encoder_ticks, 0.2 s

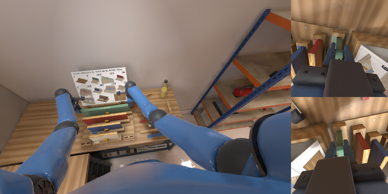R joints -24 40 47 7 -84 113, 607 49 150, -1 14 -99, -100 0 1, 23. L joints 25 41 46 0 -86 65, 606 462 149, 0 0 -100, 100 0 0, 23. Torso joints 829. Base. Camera 103 -10 933, 58 -9 -81, -15 -99 0
1777,2504,2579,2133,1094,3335,23,2333,2512,2567,2048,1068,2789,23,829,0,0,2048

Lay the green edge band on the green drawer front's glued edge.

1777,2507,2563,2133,1107,3334,20,2333,2515,2552,2048,1081,2788,20,829,0,0,2048
